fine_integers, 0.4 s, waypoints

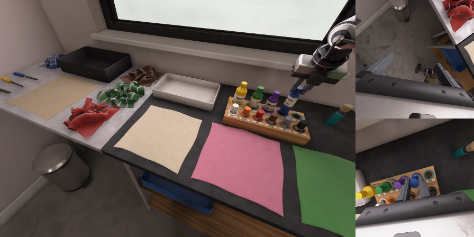R 488 -487 151, 30 -20 -93, -56 -83 0, 21. L 294 441 208, 25 5 -97, 17 -99 0, 110. Base. Head -8 45. Camera 121 -11 438, 70 -10 -71, -14 -99 0
48836,-48677,15059,28556,-8696,5299,2083,29429,44061,20781,-30793,-2637,-4041,11000,0,0,0,-1385,7856

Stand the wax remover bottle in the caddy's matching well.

48856,-48683,14476,28555,-8692,5293,1500,29414,44079,20778,-30795,-2641,-4045,11000,6,0,-4,-1382,7855
